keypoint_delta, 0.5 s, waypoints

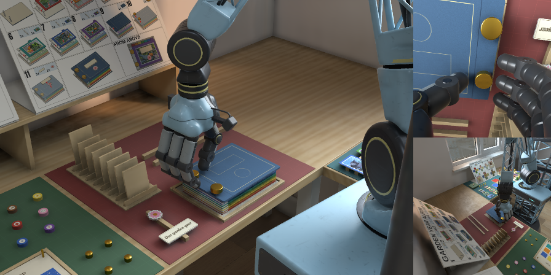R -27 675 1033, 0 100 0, -66 0 -75, 36, tips 0 -30 176, 30 28 178, 0 29 178, -30 28 178. Camera 747, 0 50 86, 100 0 0

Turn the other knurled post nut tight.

R499500501461501518538501481t500500500i500500500m500500500r500500500
